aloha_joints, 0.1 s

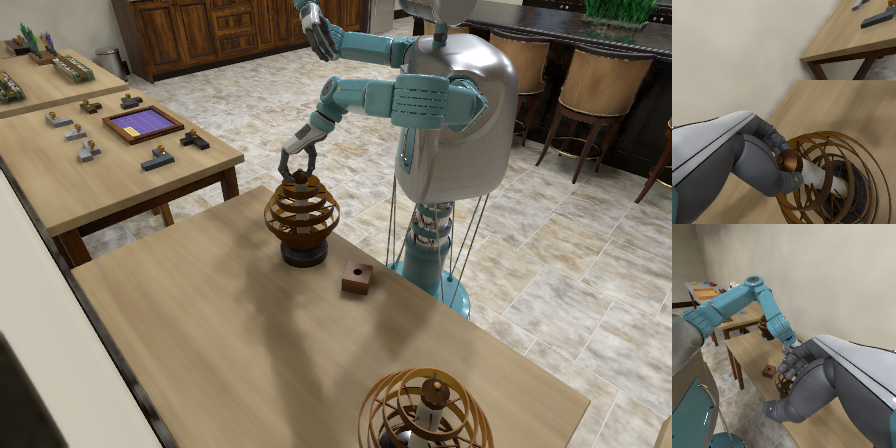R joints 97 22 -44 92 118 -93 24, 371 -21 1254, -54 20 -82, 34 94 0, 46, tips 15 16 125, 21 77 126, 4 77 126. L joints 133 54 -124 130 65 -77 99, 466 253 1023, -1 0 -100, -93 -36 1, 32, tips 15 -22 124, 20 -69 125, 5 -70 125. Torso joints 292. Base. Camera 429 1140 1542, -5 -79 -61, -100 6 1
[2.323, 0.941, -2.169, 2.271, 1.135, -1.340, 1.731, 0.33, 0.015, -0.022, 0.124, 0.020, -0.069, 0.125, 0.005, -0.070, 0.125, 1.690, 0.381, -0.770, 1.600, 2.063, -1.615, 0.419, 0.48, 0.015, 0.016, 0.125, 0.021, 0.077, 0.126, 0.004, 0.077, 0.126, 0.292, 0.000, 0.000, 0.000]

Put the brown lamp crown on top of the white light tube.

[2.310, 1.133, -2.156, 2.273, 1.145, -1.066, 1.165, 0.18, 0.016, -0.043, 0.119, 0.019, -0.056, 0.122, 0.005, -0.062, 0.122, 1.689, 0.381, -0.771, 1.599, 2.063, -1.615, 0.417, 0.49, 0.015, 0.016, 0.125, 0.021, 0.077, 0.126, 0.004, 0.077, 0.126, 0.292, 0.000, 0.000, 0.000]
